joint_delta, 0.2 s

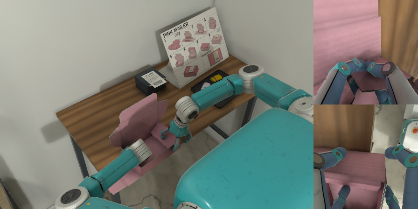R joints 66 39 -75 107 61 -79 -55, 431 -104 847, 19 8 -98, -72 69 -9, 78, tips 0 -45 123, 45 0 123, 0 47 123, -45 0 123. L joints 59 35 -76 103 32 -74 -55, 493 102 820, 53 -6 -85, 67 64 37, 1, tips 0 6 123, 6 0 122, 0 -9 122, -8 0 122. Torso joints 454. Base. Camera -144 467 1841, 55 -46 -70, -64 -77 -1

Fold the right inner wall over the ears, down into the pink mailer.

R513471497433557474464496t500500500i500500500m500496499r502500501 L493492490477503514491499t500472478i466500468m500534469r532500470 T499 B500500500
